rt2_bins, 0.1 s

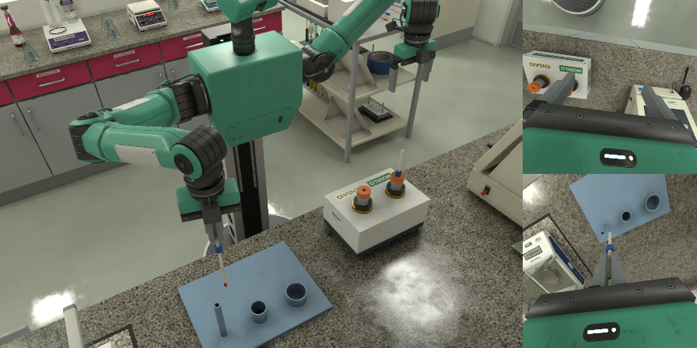R 676 -340 358, -1 -1 -100, 22 97 -1, 6. L 398 373 369, 0 0 -100, 0 100 0, 110. Base. Camera 1246 -460 981, -71 29 -64, 42 90 -7

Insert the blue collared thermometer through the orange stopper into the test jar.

0 124 147 132 128 128 128 241 128 128 128 128 128 128 0 128 128 128
